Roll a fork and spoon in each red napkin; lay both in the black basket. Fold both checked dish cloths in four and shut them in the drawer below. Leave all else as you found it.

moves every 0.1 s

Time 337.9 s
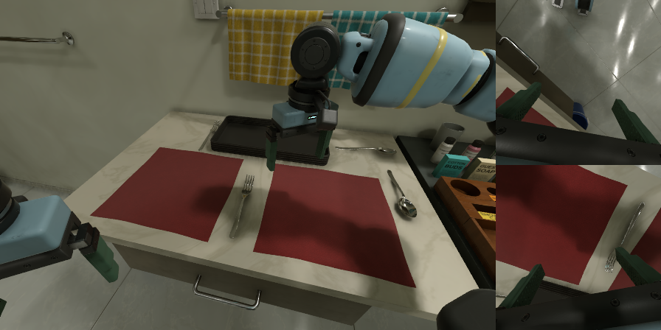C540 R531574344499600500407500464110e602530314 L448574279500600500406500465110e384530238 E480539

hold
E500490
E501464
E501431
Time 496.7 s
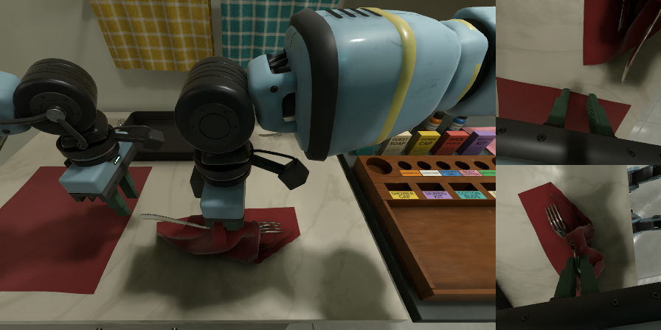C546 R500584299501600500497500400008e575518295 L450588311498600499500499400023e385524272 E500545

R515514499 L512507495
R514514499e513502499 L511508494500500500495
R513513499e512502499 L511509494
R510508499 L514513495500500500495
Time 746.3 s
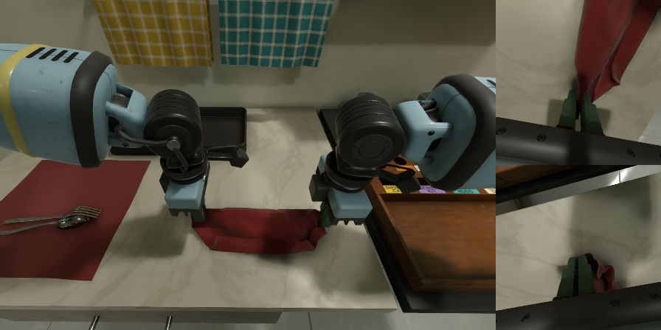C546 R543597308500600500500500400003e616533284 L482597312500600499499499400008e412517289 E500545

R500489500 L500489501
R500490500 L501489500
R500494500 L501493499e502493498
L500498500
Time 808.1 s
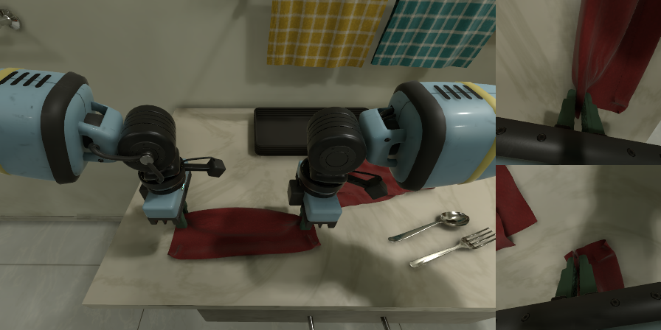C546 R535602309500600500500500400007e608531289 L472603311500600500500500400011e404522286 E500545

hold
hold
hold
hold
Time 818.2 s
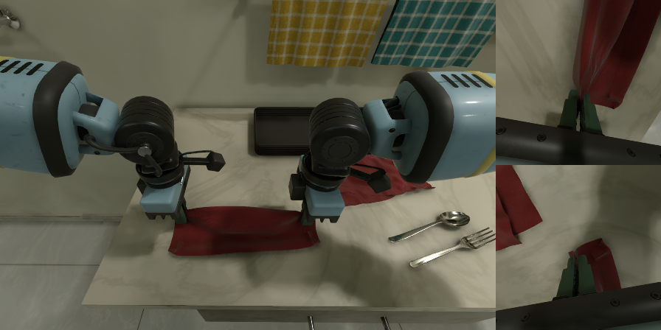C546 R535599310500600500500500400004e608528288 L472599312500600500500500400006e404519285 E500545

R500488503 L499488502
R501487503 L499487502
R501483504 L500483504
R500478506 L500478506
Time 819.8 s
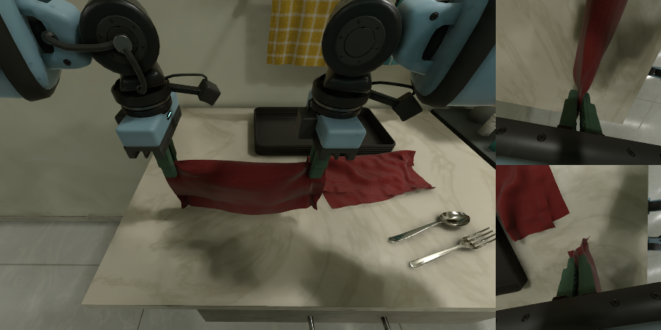C546 R535572318500600500500500400004e606517286 L472573319500600500500500400006e405510281 E500545

hold
R500504500 L500504500
R500510499 L500510500
R501514499 L500513499e500502501
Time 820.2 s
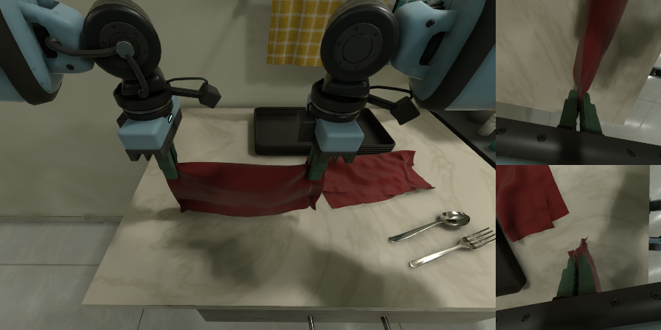C546 R535574318500600500500500400004e606518286 L472575319500600500500500400006e405511282 E500545

R501514499 L500514499
R500513495 L500513495
R500514489 L499514489
R500514485 L499514485
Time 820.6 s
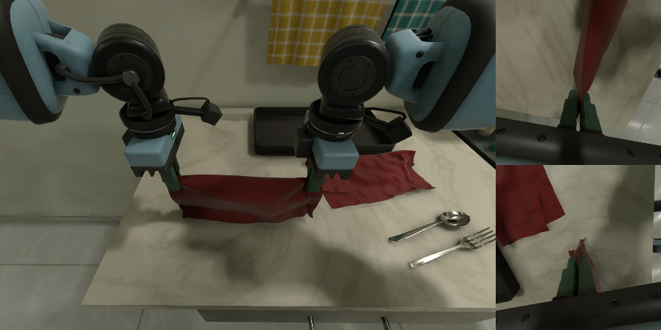C546 R535581315500600500500500400004e607521286 L472581316500600500500500400006e404512282 E500545

R500513485 L500514485
R500514485e503502499 L499514485
R500515485 L499514485
R500513486 L500513486
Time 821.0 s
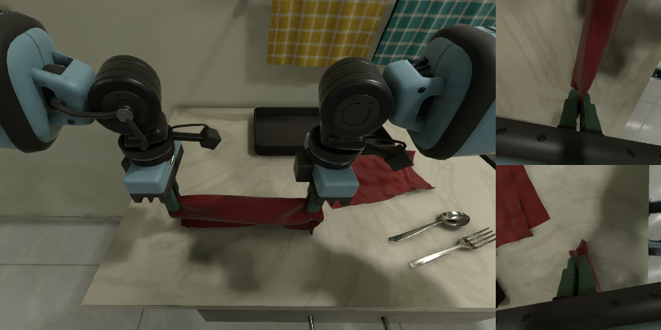C546 R535587308500600500500500400004e609523286 L472588310500600500500500400006e402514282 E500545

R501511486 L500512486
R500510487 L500510487
R500510488 L499510487
R500510488 L499510488e499499499
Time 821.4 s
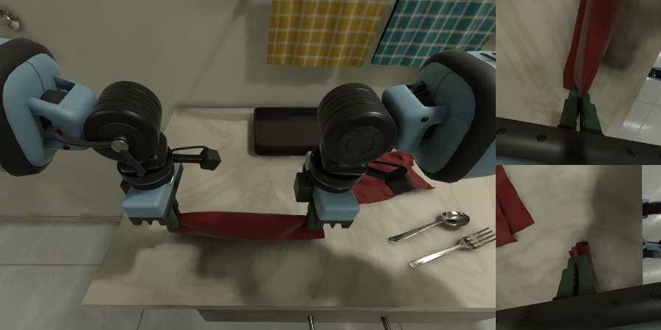C546 R535592303500600500500500400004e610525286 L472592304500600500500500400006e401516282 E500545

R500510488 L500510488
R500507491 L500507491
R500503496
hold
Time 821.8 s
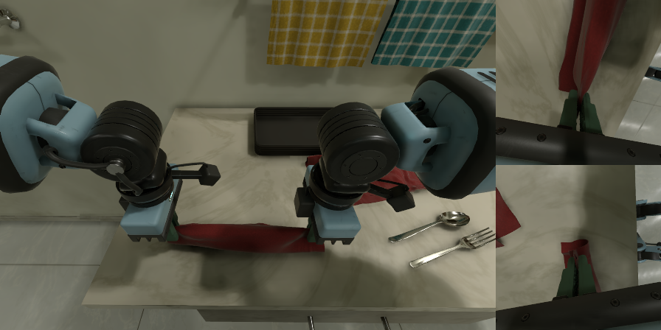C546 R535595299500600500500500400004e610526286 L472596300500600500500500400006e401516282 E500545

hold
hold
R500501502494500500500 L500502502494500500500
R500503504488500500500 L501504504488500500500
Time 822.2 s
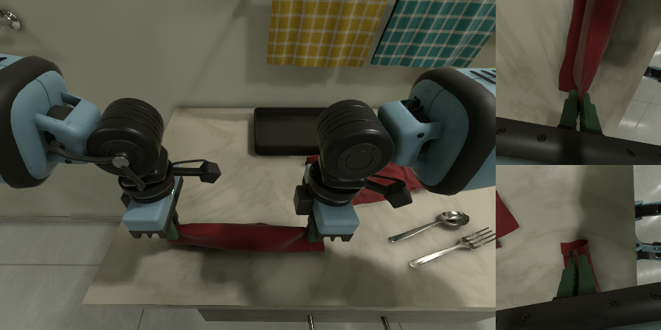C546 R535595300500600494500494400004e610527287 L472596301500600494500494400006e401516283 E500545

R500505506485500500500 L501505506485500500500
R500505505485500500500e492508506 L500504506485500500500
R500505506485500500500 L500504506484500500500
R500505507484500500500 L501504507484500500500
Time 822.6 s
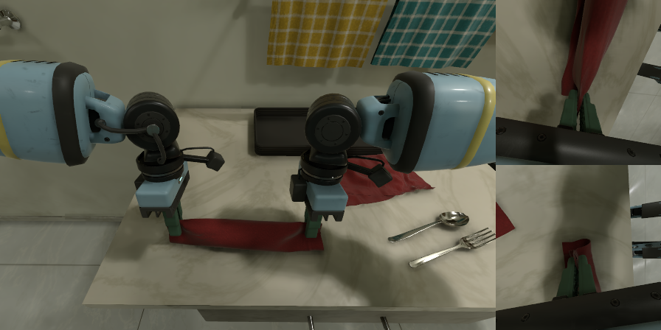C546 R535598302500596471500471404004e607531290 L472598304500596470500470404006e405523287 E500545

R500505508484500500500 L501505508484501500500
R500504508484500500500 L500505508485500500500
R500504507486500500500 L500504507486500500500
R500504506487500500500 L500503506487500500500
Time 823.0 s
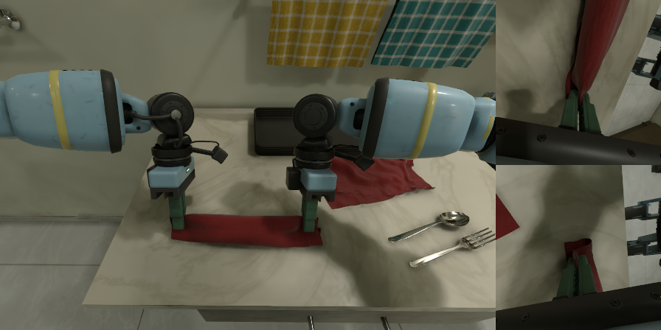C546 R535600306500587450500450413004e601538293 L472600307500586450500450414005e411530291 E500545

R500503505487500500500 L500503506488500500500
R500503505488500500500 L500503505489500500490
R500502504493500500500 L500502503493500500500
Re497499501
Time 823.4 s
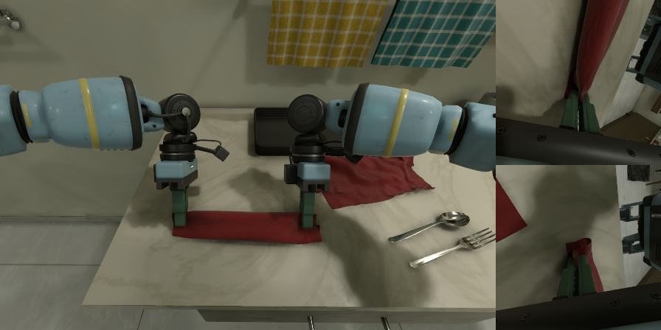C546 R535601307500579439500439421004e596543295 L472601308500579439500439421004e415535294 E500545

L500499500e503496501
Le503496501
hold
R500500500 L500501500499500500500
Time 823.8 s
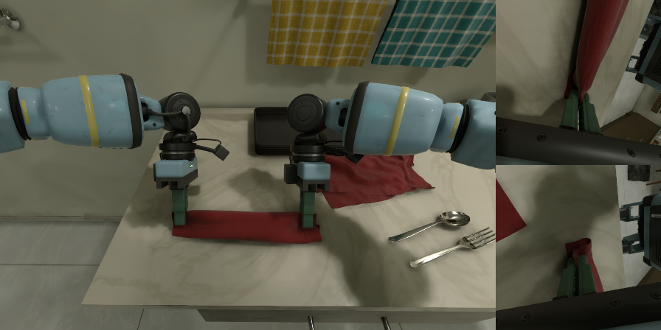C546 R535600307500579439500439421004e596541295 L472601309500579439500439421004e416534294 E500545

hold
hold
hold
R500499500500500499510 L500499500500500500510
R500499501500500499511 L500498501500500501511
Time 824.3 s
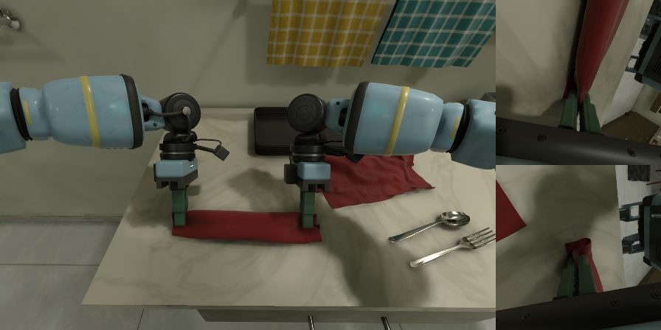C546 R535600307500579439500439421008e596541295 L472601308500579438500438421013e416534294 E500545

R500499501
R500498501500500500505 L500499501500500500504
R500495504 L500496504501500500500
R500493507502500500504 L500493507502500500505
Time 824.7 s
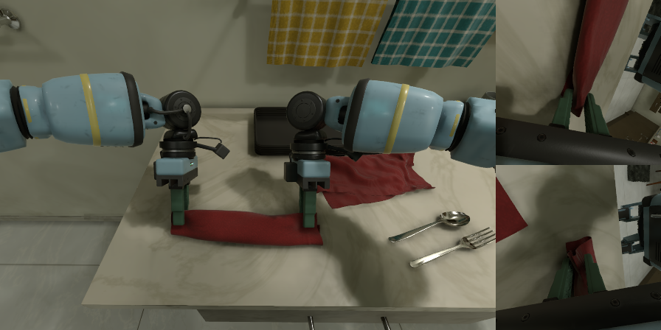C546 R535599308501579439499439421020e595541295 L472600309500579439500439421019e417533294 E500545

R500492508 L500492508503500500500
R500492508503500500510 L500492508503500500510
R500491507506500500500 L500491507506500500500
R500490506510500500510 L500490506510500500510
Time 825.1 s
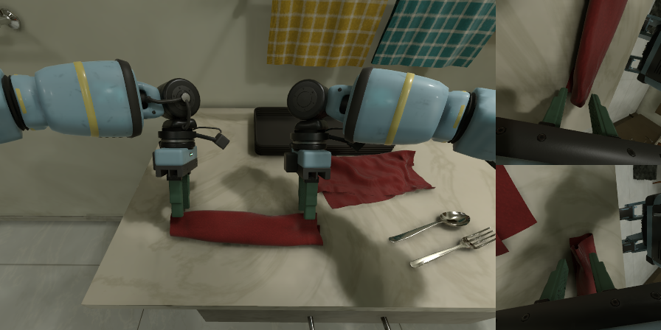C546 R535595312501583444500444417034e595538295 L472596313500583444500444417034e417530294 E500545

R500490505512500500500 L500489505511500500500
R500490504512500500513 L500490504512500500513
R500492499514500500500 L499492499515500500500
R500493492517500500513e518479489 L499493492517500500513
